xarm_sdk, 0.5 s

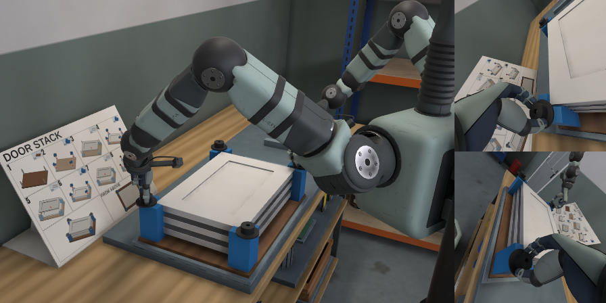R 443 -51 155, 1 -1 -100, 12 99 -1, 30, tips 13 19 104, 20 61 105, 5 61 106, -8 36 47. L 491 423 157, -1 -1 -100, -93 38 0, 31, tips 14 -15 105, 19 -58 105, 5 -59 105, -9 -35 47. Base. Camera -424 838 716, 74 -53 -41, -57 -82 3
right.set_servo_cartesian([442.5, -50.6, 154.9, -179.7, 0.7, 172.9])
right.set_gripper_position(312)
right.move_thumb(12.6, 18.8, 104.2)
right.move_index(20.3, 61.4, 105.5)
right.move_middle(5.0, 60.5, 105.6)
right.move_ring(-8.3, 35.9, 47.1)
left.set_servo_cartesian([491.3, 423.4, 157.2, 179.7, -0.9, -112.0])
left.set_gripper_position(325)
left.move_thumb(13.5, -15.2, 104.5)
left.move_index(19.4, -58.3, 104.5)
left.move_middle(4.9, -58.9, 104.8)
left.move_ring(-9.0, -35.3, 46.8)
base.move(0.0, 0.0, 0.0)

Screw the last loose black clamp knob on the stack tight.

right.set_servo_cartesian([441.7, -51.1, 155.1, -179.3, 0.0, 233.0])
right.set_gripper_position(375)
right.move_thumb(12.6, 16.4, 104.2)
right.move_index(20.3, 64.0, 105.5)
right.move_middle(5.0, 64.2, 105.7)
right.move_ring(-8.3, 34.3, 51.7)
left.set_servo_cartesian([490.9, 424.0, 157.0, 179.6, -0.1, -54.8])
left.set_gripper_position(372)
left.move_thumb(13.6, -14.8, 104.5)
left.move_index(20.3, -62.3, 105.0)
left.move_middle(4.9, -62.2, 104.8)
left.move_ring(-8.4, -33.8, 50.8)
base.move(-0.2, 0.1, 0.0)
